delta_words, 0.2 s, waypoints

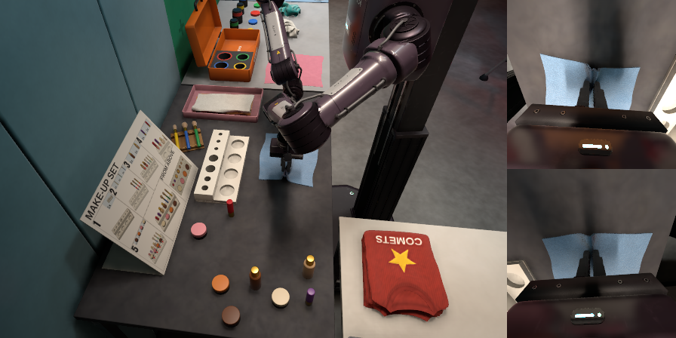R 112 925 1011, 0 100 -1, 99 0 -16, 6. L 87 926 839, 0 100 1, -99 0 15, 7. Base. Camera 963, -2 74 67, 100 3 0

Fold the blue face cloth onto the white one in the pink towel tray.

R up 21 tipaway 0 open 2 L up 20 tipaway 0 open 1 B500500500
